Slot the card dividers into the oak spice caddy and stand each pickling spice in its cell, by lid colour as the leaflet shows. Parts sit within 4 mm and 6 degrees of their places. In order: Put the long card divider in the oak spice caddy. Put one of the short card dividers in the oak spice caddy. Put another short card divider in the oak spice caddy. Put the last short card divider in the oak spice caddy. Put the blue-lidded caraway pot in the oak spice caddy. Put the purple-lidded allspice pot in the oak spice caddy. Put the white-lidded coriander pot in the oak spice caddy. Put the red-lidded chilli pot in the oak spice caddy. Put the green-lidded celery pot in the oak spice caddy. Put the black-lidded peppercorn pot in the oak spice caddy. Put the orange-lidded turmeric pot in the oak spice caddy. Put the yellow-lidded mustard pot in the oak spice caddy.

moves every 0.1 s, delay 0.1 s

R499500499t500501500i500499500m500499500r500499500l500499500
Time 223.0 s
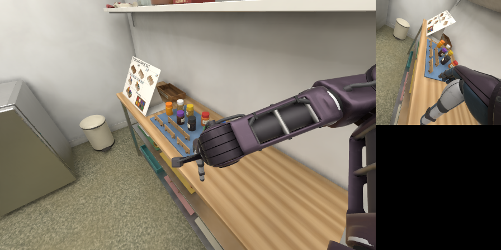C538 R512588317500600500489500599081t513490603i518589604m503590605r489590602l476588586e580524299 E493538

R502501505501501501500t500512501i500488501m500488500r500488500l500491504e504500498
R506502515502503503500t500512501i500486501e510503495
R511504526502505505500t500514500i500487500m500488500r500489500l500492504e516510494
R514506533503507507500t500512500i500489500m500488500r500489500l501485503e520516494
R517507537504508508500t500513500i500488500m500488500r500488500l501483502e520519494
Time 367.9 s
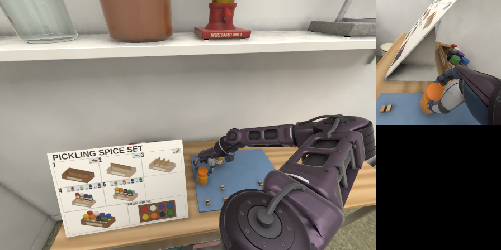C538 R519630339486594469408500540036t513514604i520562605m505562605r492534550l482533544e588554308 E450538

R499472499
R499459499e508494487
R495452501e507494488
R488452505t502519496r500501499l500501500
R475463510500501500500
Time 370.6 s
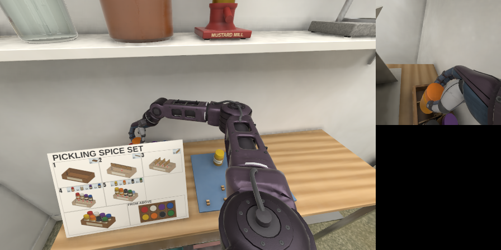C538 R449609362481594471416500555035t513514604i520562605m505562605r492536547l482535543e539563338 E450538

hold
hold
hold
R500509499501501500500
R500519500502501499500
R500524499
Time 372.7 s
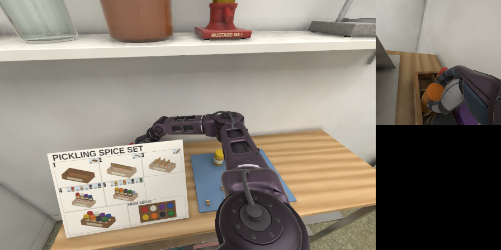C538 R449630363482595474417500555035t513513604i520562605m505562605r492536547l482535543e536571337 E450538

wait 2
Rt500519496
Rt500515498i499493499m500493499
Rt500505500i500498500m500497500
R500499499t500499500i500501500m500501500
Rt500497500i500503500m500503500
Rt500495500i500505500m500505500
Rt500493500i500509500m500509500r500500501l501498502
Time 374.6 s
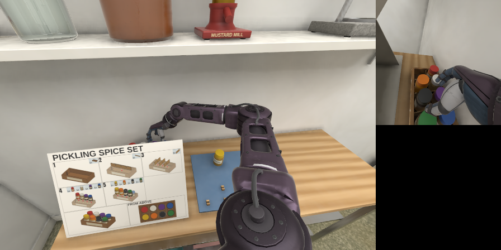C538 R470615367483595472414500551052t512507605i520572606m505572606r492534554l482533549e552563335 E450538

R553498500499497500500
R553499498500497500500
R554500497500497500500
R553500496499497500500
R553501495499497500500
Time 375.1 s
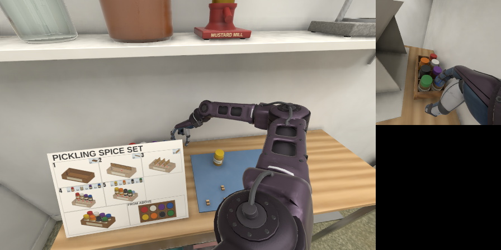C538 R497615367484594471411499546052t512507605i520572606m505572606r492534555l483533550e569557326 E450538

R552501495499497500500
R553501495e521492482
R553501495500498500500
R553502494500497500500
R551504495499497499500
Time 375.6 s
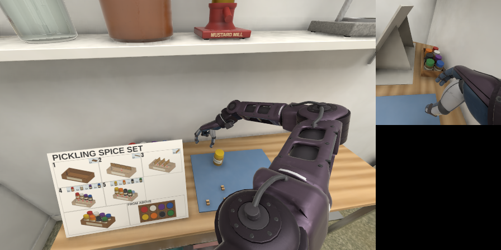C538 R525615364485594470409499542052t512507605i520572606m505572606r492534555l483533550e581551316 E450538

R546506496499497499500
R530514497
R512519498
R501515499
hold
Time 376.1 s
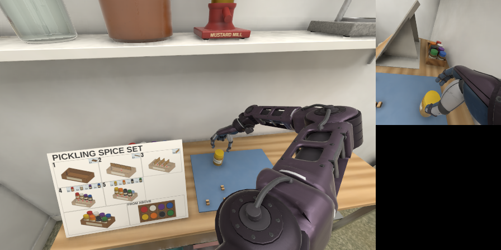C538 R541622363486594468408500539052t512507605i520572606m505572606r492534555l483533550e584551312 E450538

hold
hold
hold
hold
R497500500
hold
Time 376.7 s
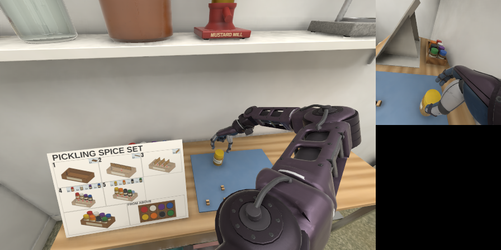C538 R541622363486594469408500539052t512507605i520572606m505572606r492534555l483533550e584551313 E450538

hold
hold
R499508500t500504500i499496500m500494500
R499516500
R499520500t500504500i500496500m500494500
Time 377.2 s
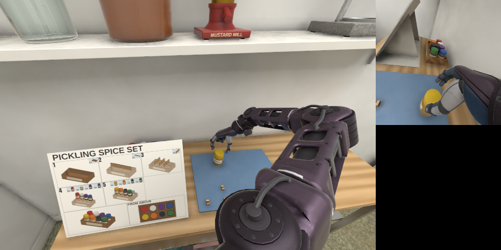C538 R540625363486594468408500539048t513508605i520570606m505569606r492534555l483533550e583552314 E450538

R499517500t500504500i500495500m500494500
R499510500t500504500i500495500m500494500
Rt500499500i500495500m500494500
R499500499i500494500m500499499
Ri500494500
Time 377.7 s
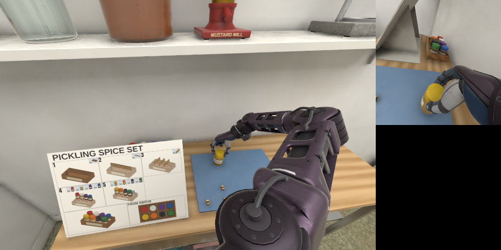C538 R540630363486594469408500540039t513511605i520563606m505562606r492534555l483533550e581554316 E450538

Ri500494500
Rt500506499i500498499m500496499
R499498499t501513499i499496499m500493499r500500498l500500498
R499490499t501518497i499494498m500492498
R499479500t501514498m500493498r500500498
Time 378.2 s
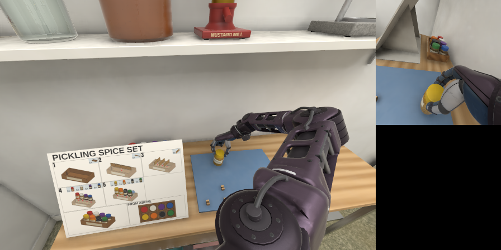C538 R540630363487594468408500539036t513511605i520560605m505561605r492534554l482533549e581554316 E450538

R499466499r500500498l501500498
R497456499r500500498
R492452501500499500500t501515498i499493499m500492498r500500498l500500498
R483455503500497500500t501517497i499492498m500491497r500500498l500500498
R467469506500495500500t501518497r500500498
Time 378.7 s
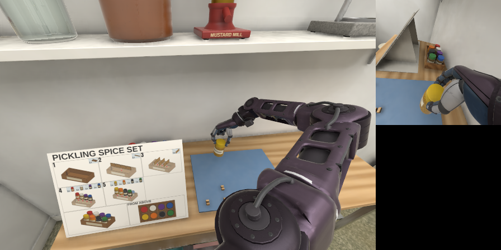C538 R538611364487594469408500539036t513512604i520560605m506561605r492534551l483533546e585549311 E450538

R453483509500493500500r500500498l500500498
R445494511499492501500m499491497r500500498
R444498511499491501500
R443499510500492500500
R443499508501493500500r499501499l500501499
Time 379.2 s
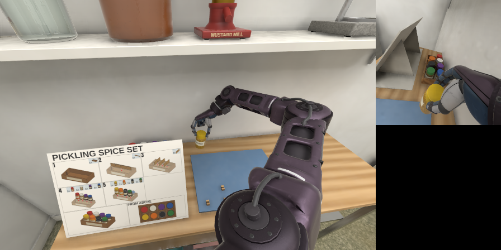C538 R515604368491594466403500526035t513512604i520559605m505560605r492534548l482533544e575553321 E450538

R443499506501495500500
R443499504
R443498501500501500500
R443498497500503501500r500501499l500501500e468504514
R444498494501505501500e471502511
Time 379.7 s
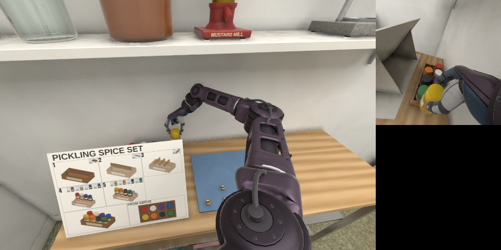C538 R486604371493594466402501521035t513512604i520559605m505560605r491535548l482534543e557561333 E450538

R445497492501508500500
R445497489501511500500
R446497487501512500500
R447497485501514501500
R447497484500515501500
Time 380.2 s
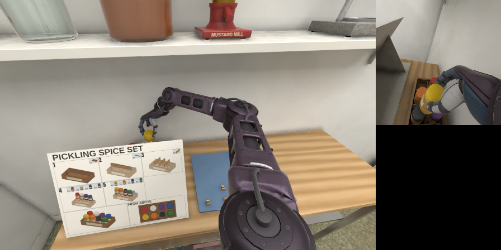C538 R457603367488594468407501537035t513512604i520559605m505560605r491536547l482535543e542562338 E450538

R448499484500514500500
R452502485500513500500
R468511490501509500500
R486518495
R498514498
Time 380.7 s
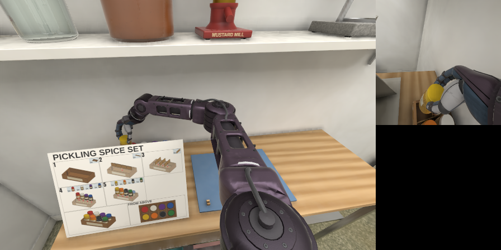C538 R436606361482594471416501555035t513512604i520559605m505560605r491536547l482535543e527563340 E450538

hold
hold
hold
R500499499
hold
Re500492501
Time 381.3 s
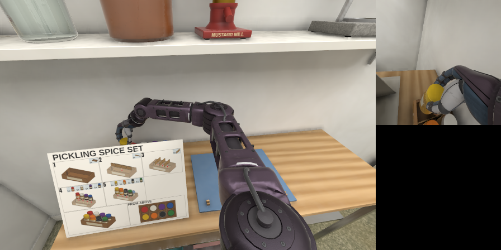C538 R435609361482594472416500555035t513512604i520559605m505560605r491536547l482535543e526564339 E450538

Re500488501
Re500484501
Re499482501
Re498483501
Re499485501
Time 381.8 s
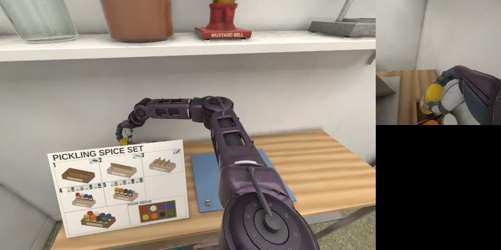C538 R435609361481594471416500555035t513512604i520559605m505560605r491536547l482535543e526558340 E450538

hold
hold
hold
hold
R499507498502501499500
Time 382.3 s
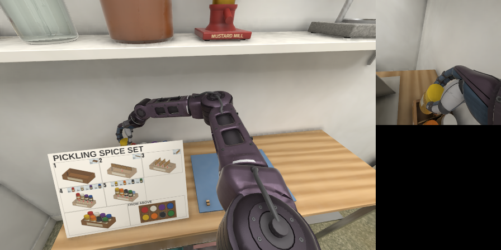C538 R435609361481594472416500555035t513512604i520559605m505560605r491536547l482535543e525555340 E450538

R498515497504501497500
R499522497
R499523498e493504500
R500516499e495504500
hold
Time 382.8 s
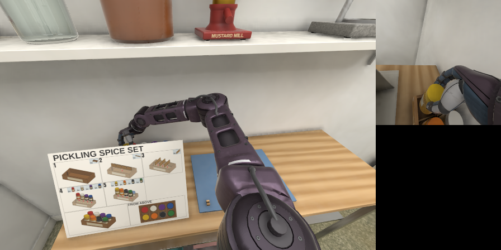C538 R435619361484595475417501556035t513512604i520559605m505560605r491536547l482535543e523557340 E450538

R501499498
hold
hold
R500503498501500499500
R500508498
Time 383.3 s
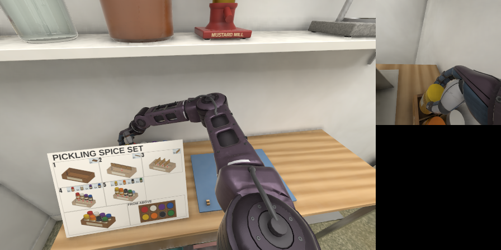C538 R435619361484595475417501556035t513512604i520559605m505560605r491536547l482535543e522557340 E450538

R500512498
R500513499501500500500
R501515499
R501517498
R500516498
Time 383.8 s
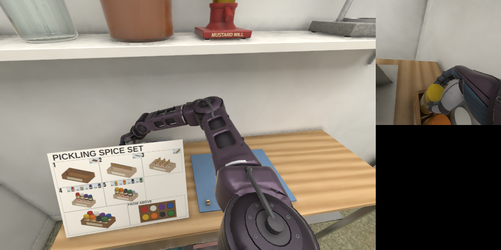C538 R435626361485596476417501556035t513512604i520559605m505560605r491536547l482535543e521560340 E450538

R500511499t500518497r500501500
R500505499
R500501498
hold
hold
hold
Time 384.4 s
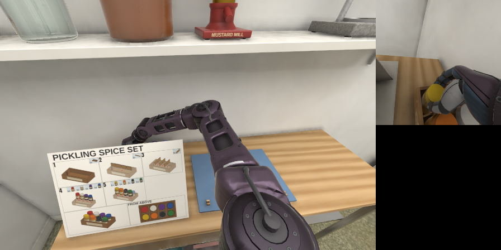C538 R435630361485596476417500556035t512512604i520559605m505560605r491536547l482535543e520562339 E450538

hold
R502498498
hold
hold
hold
R500499498t501514498i499495499m500493497
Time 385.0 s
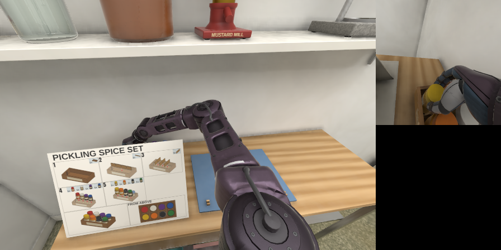C538 R435630361485596476417500556035t512512604i520559605m505560605r491536547l482535543e520562339 E450538

Rt500505500i500498500m500497500
R501498498t500499500i500501500m500501500
Rt500497500i500503500m500503500
Rt500495500i500505500m500505500
R500497499t500499500i500505500m500504500r500500501l500500501
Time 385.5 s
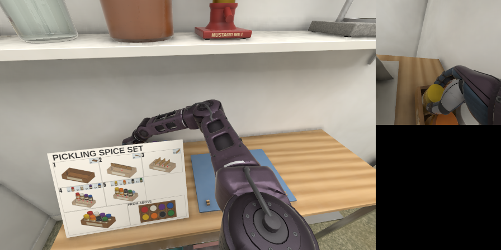C538 R435630360485596476417500556039t512510605i520561605m505562605r491536547l482535543e520562339 E450538

R500486499t500494500i500510500m500509500r500500502l500499503
R500473499t501484499i500520500m500520500r500498505e506483501
R500461499t501482499i500520500m500522500r500499503l501498504
R500456498r500498505l500500502
R500459498i500506498l500500501
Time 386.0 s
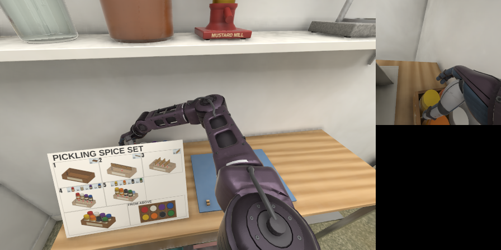C538 R435621361484596476417500556076t513494604i520583606m505583606r492535551l482534546e522557340 E450538

R500465498i500503499l500500501
R500479498r500500502
Rr500500501l500500501
R500498499l501500501
hold
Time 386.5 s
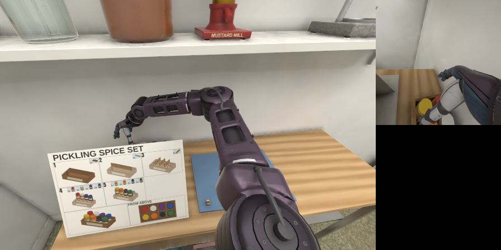C538 R435607360484596476417500556081t513489603i520590604m505589605r492534555l482533548e525552340 E450538

hold
Rl500500501
hold
R511499500
R526497503
R542495506
R551495508
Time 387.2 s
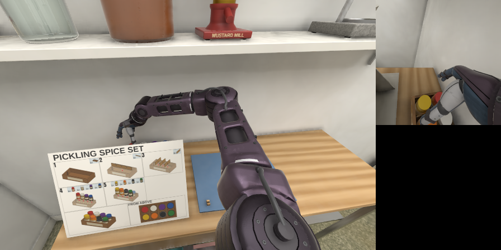C538 R440607361485596476417500556081t513489603i520589604m505589605r492534555l482533550e530552340 E450538

R554496508
R555496508
R554495508
R555495509
R549496508
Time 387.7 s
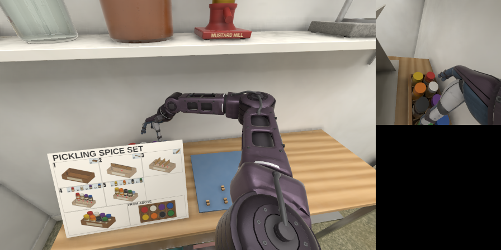C538 R467605366484596477417500556081t513489603i520589604m505589605r492534555l482533550e553554335 E450538

R541497506
R525498504
R510499501
hold
hold
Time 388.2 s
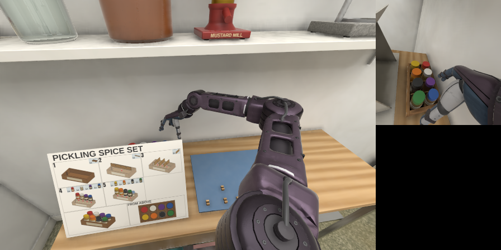C538 R484603369484596476417500556081t513489603i520589604m505589605r492534555l482533550e565555329 E450538

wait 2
R499499499
R499499500
hold
R499500500
R499500499
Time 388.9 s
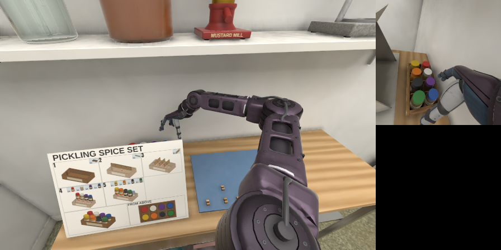C538 R484603369484596476417500556081t513489603i520589604m505589605r492534555l482533550e565555329 E450538

hold
hold
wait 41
R485503496t500515502i500488501m500491500
R469506493499500501500t500517501i500485501m500488500
R455509491t500515501i500487500m500488500
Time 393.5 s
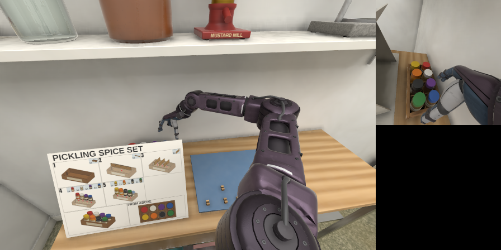C538 R480604368484596476417500556074t513497605i520582606m505584605r492534555l482533550e563555330 E450538

R448510491499500501500t500504500i500496500m500490500
R445511490499500501500t500502500i500497500m500495500
R445511489498500502500t500503500i500499500m501500500
R446511489t500509500i500496500m500499500r500500499l500500499
R447512489499500502500t500503500i500498500m500497500r500501500l500499500
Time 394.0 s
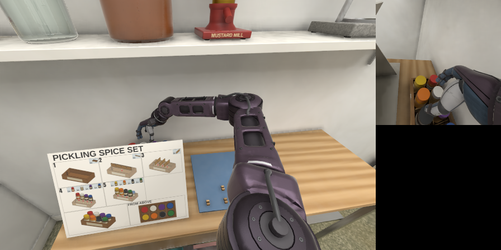C538 R454610364482595473417501555053t513507605i520573605m505574605r492534555l482533550e544556337 E450538

R454516490t500498500i500499500m500498500r500500501
R465521491499500501500r500500501e462497503
R481524494e474500501
R493523497e487506500
R500516497
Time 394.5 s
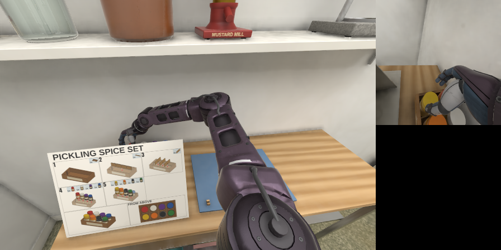C538 R437619360482594471416501555051t513507605i520571605m505572605r492534556l482532550e525556340 E450538

R501505499
hold
hold
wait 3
R501499498
hold
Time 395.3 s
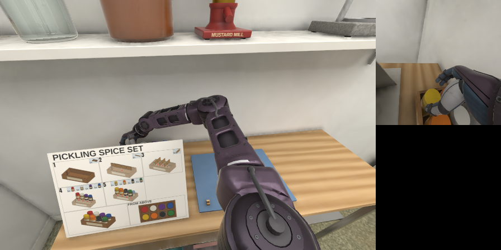C538 R436623360481594471417500555052t513507605i520571605m505572605r492534556l482532550e524559340 E450538

hold
R500499499
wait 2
R499507499t500504500i500495500m500495500
R498515500
R498519500t500504500i500495500m500495500
R499517499t500504500i500495500m500495500
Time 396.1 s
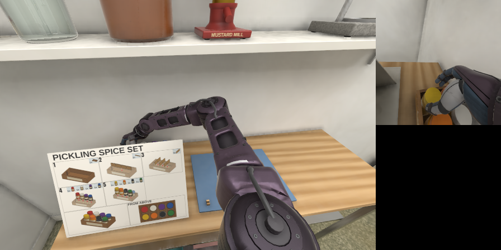C538 R436625360481594471417500555045t513510605i520567605m505568605r492534556l482532550e523560340 E450538

R500511498t500504500i500495500m500495500
Rt500504500i500495500m500495500
R501500499501500500500t499500500i500499500m500499500
Rt500508499i499497499m500497499r500500499l501501499
Rt500515498i499494499m500494498r500500497l501501498
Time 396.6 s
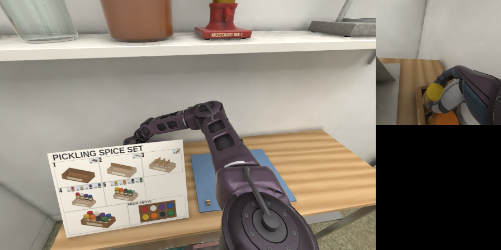C538 R436630361481594471417500555038t513512605i520563606m505563606r492534556l482532550e521563339 E450538

R500499499t501519496i499491498m500491497
R500496499r500500497l500500498
R499495500t501519496i499490498m500490497l500500498
R498495501r500500498
Rr500500498l501500498
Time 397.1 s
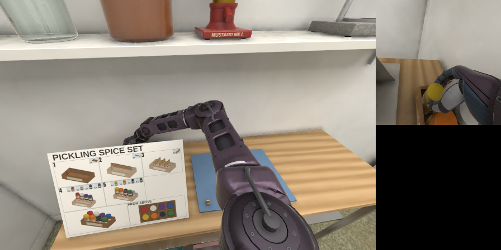C538 R436630361481594472417500555036t513514604i520562605m505563605r492534552l482533547e522563339 E450538

hold
R500498499r500500498l500500498
hold
hold
R500500499r500501498l500501499
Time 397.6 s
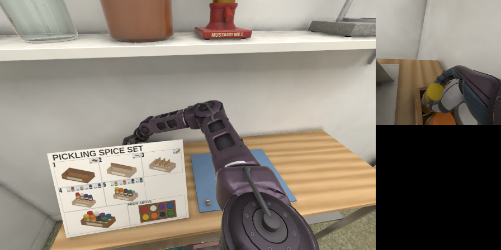C538 R436629361481594472417500555035t513514605i520562605m505563605r492534549l482533544e521563339 E450538

R500502499
R500503498
R500502498
R500501499
hold
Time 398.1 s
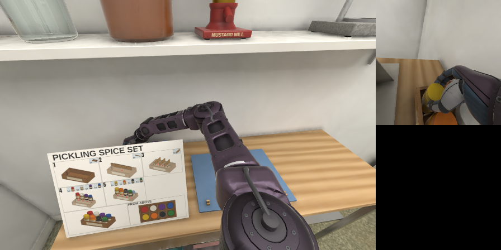C538 R436630361481594472417500555035t513514605i520562605m506563605r492534548l482534543e521563339 E450538

Rt502519496r499501499l500501499
hold
hold
Rt500510498i499495499m500495499
R500499498t499500500i500499500m500500501r501499500l500499501
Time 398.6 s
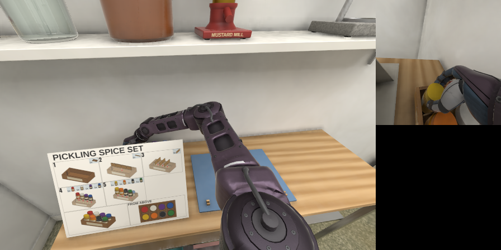C538 R436630361481594472417500555036t514514605i520562605m506563605r491535547l482535543e521564339 E450538

Rt500498500i500502500m500502500
Rt500496500i500504500m500504500
Rt500493500i500509500m500508499r500500502l500500501
R500497499t500499500i500503500m500503500l501499503
R500487499t500490500i500512500m500512500r499500504
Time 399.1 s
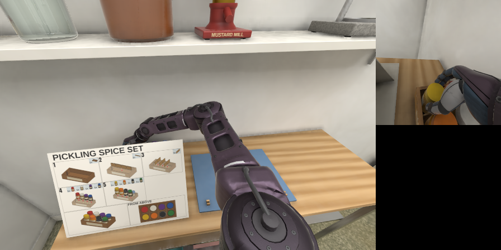C538 R436630361481594472417500555048t513508605i520569605m506569605r492534548l481534544e521564339 E450538

R501475499t500481498i500519499m500520500l501498503
R507466500r500501504l501499502e512480502
R515465501r500500503l500499502
R529471503t500497500i499503500
R540479505r500500502l500500501
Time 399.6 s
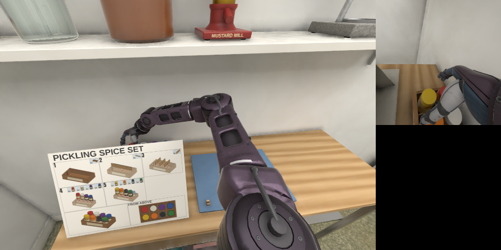C538 R440618362481594472417500555081t513490603i520588604m506589605r492534553l482532548e526557340 E450538

R547484506i500501500l500500501
R548485506r500500501
R549485507r500499501l500501501
R549486507
R548486507
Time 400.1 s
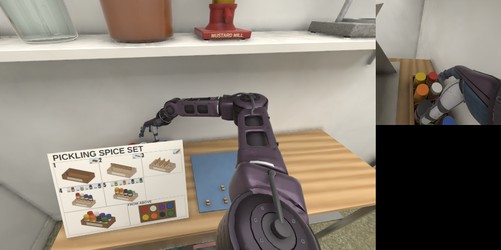C538 R464609366481594472417499555081t513490603i520590604m506589605r492534555l482532550e547555337 E450538

R547486506
R539488505
R530491504
R516495502
R506498500
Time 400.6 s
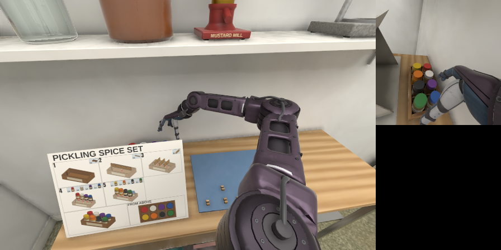C538 R483604369481594472417499555081t513490603i520589604m506589605r492534556l482533550e563556330 E450538

hold
hold
hold
hold
R499500499
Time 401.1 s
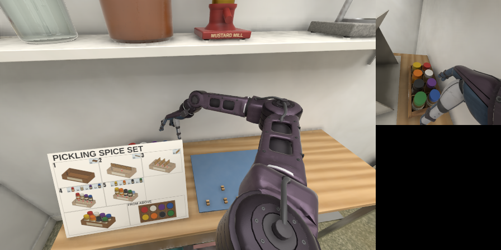C538 R484604369481594472417500555081t513490603i520589604m506589605r492534556l482533550e565556329 E450538

hold
hold
hold
